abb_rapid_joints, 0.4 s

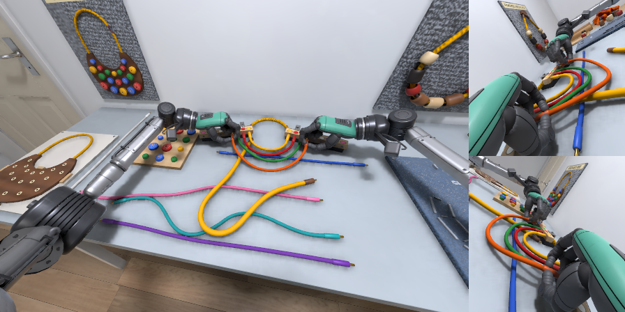R joints 74 39 -53 66 129 -63 -73, 647 -112 27, 6 57 -82, 23 79 56, 0, tips 17 38 105, 19 56 108, 6 45 63, -10 43 56, -22 42 51. L joints 66 32 -36 66 114 -68 -67, 650 109 26, 6 -57 -82, -26 78 -57, 0, tips 16 -38 105, 19 -56 108, 7 -45 63, -10 -43 56, -22 -42 51. Torso joints 124. Base. Head 10 27. Camera 218 16 379, 70 16 -69, 17 -98 -5
T_ROB_R: MoveAbsJ [74.1,38.8,-53.0,65.8,129.0,-63.2,-72.5], vmax, fine, tool0;
T_ROB_R: g_MoveTo 0.0;
T_ROB_R: Set_thumb [16.8,38.3,105.2];
T_ROB_R: Set_index [19.0,55.7,107.9];
T_ROB_R: Set_middle [6.4,45.2,62.5];
T_ROB_R: Set_ring [-10.0,43.2,55.7];
T_ROB_R: Set_little [-22.0,41.6,50.7];
T_ROB_L: MoveAbsJ [66.2,32.4,-36.1,65.9,113.9,-68.4,-66.8], vmax, fine, tool0;
T_ROB_L: g_MoveTo 0.0;
T_ROB_L: Set_thumb [15.8,-38.4,105.3];
T_ROB_L: Set_index [18.5,-55.9,108.3];
T_ROB_L: Set_middle [6.6,-44.7,62.7];
T_ROB_L: Set_ring [-10.0,-42.8,56.0];
T_ROB_L: Set_little [-21.7,-42.0,51.2];
Set_torso [124.4];
Set_base [0.0,0.0,0.0];
Set_head [10.2,27.2];

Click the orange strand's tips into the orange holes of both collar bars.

T_ROB_R: MoveAbsJ [72.3,39.8,-52.7,67.8,127.8,-58.5,-71.7], vmax, fine, tool0;
T_ROB_R: Set_thumb [21.3,61.3,89.1];
T_ROB_R: Set_index [23.8,32.7,89.8];
T_ROB_R: Set_middle [6.5,44.4,63.1];
T_ROB_R: Set_ring [-10.1,43.5,55.6];
T_ROB_R: Set_little [-21.5,41.6,51.0];
T_ROB_L: MoveAbsJ [66.7,31.4,-36.2,63.4,113.7,-68.3,-66.1], vmax, fine, tool0;
T_ROB_L: Set_thumb [21.1,-61.4,88.9];
T_ROB_L: Set_index [24.3,-32.9,90.5];
T_ROB_L: Set_ring [-10.1,-43.0,55.8];
T_ROB_L: Set_little [-21.9,-41.9,51.6];
Set_base [-0.1,0.0,0.0];
Set_head [10.3,27.2];
